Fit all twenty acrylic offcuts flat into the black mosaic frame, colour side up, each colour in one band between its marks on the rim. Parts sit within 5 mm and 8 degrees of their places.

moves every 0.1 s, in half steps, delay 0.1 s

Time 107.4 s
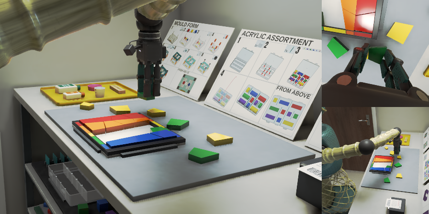C516 R494575555501600500462500593040e512489443

R497500382498496501500e528488394
R497500382e525492391
R496500380496496502500e520496391
R497504388496496502500
R498508400
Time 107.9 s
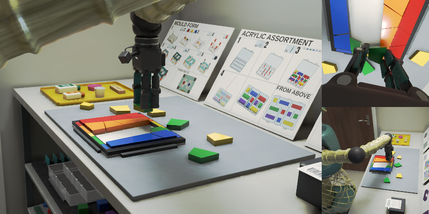C516 R493575523501600500459500591040e519486413

R496516421498498501500
R498522444
R500520470
R500510489
Re504508498
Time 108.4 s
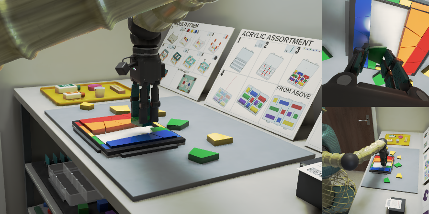C516 R493580507500600500458501591040e521487396

hold
hold
R500512500
R500526500500498500500
R500530500
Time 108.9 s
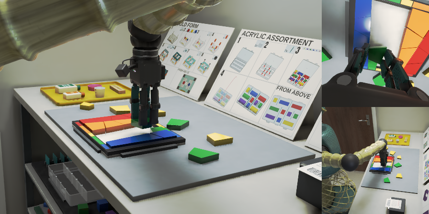C516 R493581507500600499458501591040e522488396

R500526500
R502516499
R506506499
hold
R502500499500500500510
